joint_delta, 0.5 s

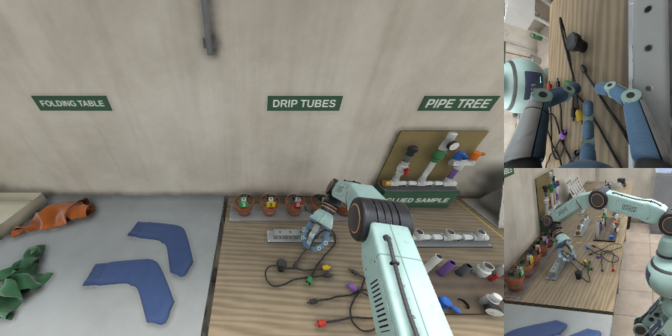R joints 12 65 53 23 100 23, 488 -18 875, -57 51 -65, 49 -42 -76, 26, tips 0 -21 147, 18 10 147, -18 11 146. Torso joints 282. Base. Camera 60 210 1550, 82 0 -58, 0 -100 0

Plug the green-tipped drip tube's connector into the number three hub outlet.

R475401674482342493480t500510496i487493493m512493494 B500500500
